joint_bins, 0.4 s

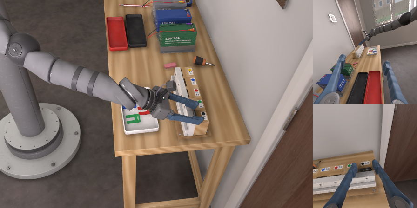R joints 63 19 -35 25 -105 35 -61, 900 -307 104, 84 31 -45, 34 -94 -1, 50. L joints -8 55 -4 128 112 -34 116, 472 180 217, 57 -81 -15, -78 -47 -42, 124. Camera 862 -1003 914, -9 65 -75, 98 20 6

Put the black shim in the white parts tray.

128 128 128 128 128 128 127 21 128 128 128 128 128 128 128 255
